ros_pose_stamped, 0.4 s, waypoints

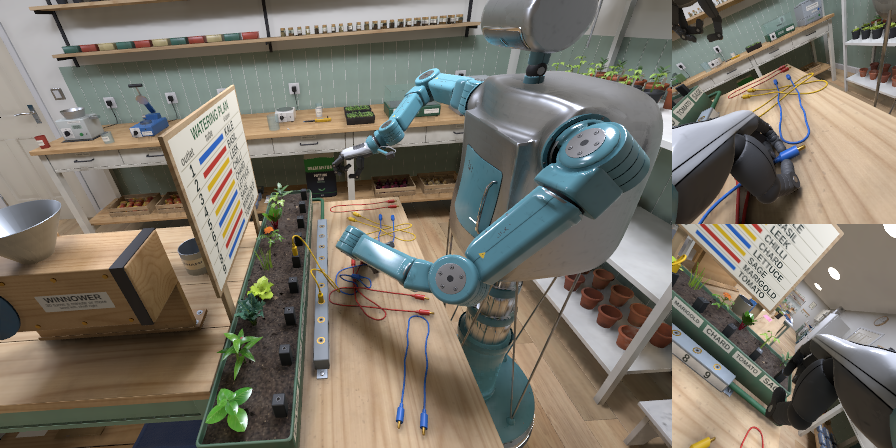R 444 -332 175, 36 0 -93, 93 0 36, 12, tips 17 28 106, 18 66 108, 6 44 74. L 372 -45 -4, -33 -2 -95, -4 100 0, 3, tips 18 -33 106, 18 -60 108, 6 -43 74. Base. Camera 479 717 652, 1 -84 -54, -100 3 -7
right_pose: {position: {x: 0.4443, y: -0.3315, z: 0.1753}, orientation: {x: 0.695, y: 0.696, z: 0.128, w: 0.131}}
right_gripper: {position: 0.0121}
right_thumb: {thumb_x: 0.0174, thumb_y: 0.0276, thumb_z: 0.1065}
right_index: {index_x: 0.0177, index_y: 0.0658, index_z: 0.1080}
right_middle: {middle_x: 0.0062, middle_y: 0.0436, middle_z: 0.0742}
left_pose: {position: {x: 0.3715, y: -0.0445, z: -0.0037}, orientation: {x: 0.019, y: -0.986, z: 0.005, w: 0.166}}
left_gripper: {position: 0.0032}
left_thumb: {thumb_x: 0.0176, thumb_y: -0.0333, thumb_z: 0.1064}
left_index: {index_x: 0.0185, index_y: -0.0596, index_z: 0.1084}
left_middle: {middle_x: 0.0062, middle_y: -0.0434, middle_z: 0.0742}
base: {forward: 0.0000, left: 0.0000, turn_left: 0.000}

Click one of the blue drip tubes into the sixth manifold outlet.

right_pose: {position: {x: 0.4444, y: -0.3316, z: 0.1753}, orientation: {x: 0.695, y: 0.696, z: 0.129, w: 0.131}}
right_gripper: {position: 0.0124}
right_thumb: {thumb_x: 0.0170, thumb_y: 0.0268, thumb_z: 0.1070}
right_index: {index_x: 0.0176, index_y: 0.0660, index_z: 0.1081}
right_middle: {middle_x: 0.0062, middle_y: 0.0436, middle_z: 0.0743}
left_pose: {position: {x: 0.3714, y: -0.0448, z: -0.0048}, orientation: {x: 0.019, y: -0.986, z: 0.003, w: 0.167}}
left_gripper: {position: 0.0000}
left_thumb: {thumb_x: 0.0196, thumb_y: -0.0471, thumb_z: 0.0980}
left_index: {index_x: 0.0215, index_y: -0.0448, index_z: 0.0992}
left_middle: {middle_x: 0.0062, middle_y: -0.0434, middle_z: 0.0712}
base: {forward: 0.0001, left: 0.0000, turn_left: 0.000}
